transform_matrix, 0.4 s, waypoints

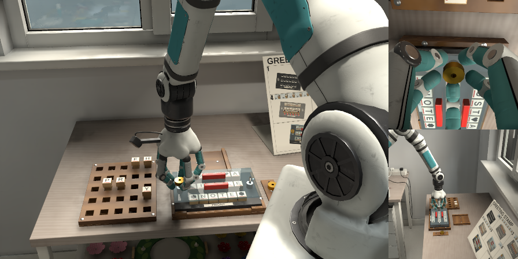R 437 -303 798, 0 0 -100, -39 -92 0, 31, tips 0 -24 146, 23 -8 147, 14 19 146, -14 19 146, -22 -7 146. Base. Camera 100 367 1350, 35 -80 -48, -92 -40 -1
matrix: 0.920 -0.393 -0.003 0.437 -0.393 -0.920 0.001 -0.303 -0.003 0.000 -1.000 0.798; gripper: 0.031; thumb: 0.000 -0.024 0.146; index: 0.023 -0.008 0.147; middle: 0.014 0.019 0.146; ring: -0.014 0.019 0.146; little: -0.022 -0.007 0.146
base: 0.000 0.000 0.000

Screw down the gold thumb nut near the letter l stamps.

matrix: 0.899 0.438 0.001 0.437 0.438 -0.899 0.003 -0.304 0.002 -0.002 -1.000 0.798; gripper: 0.032; index: 0.022 -0.008 0.147; middle: 0.014 0.019 0.147; ring: -0.014 0.020 0.147; little: -0.023 -0.007 0.146
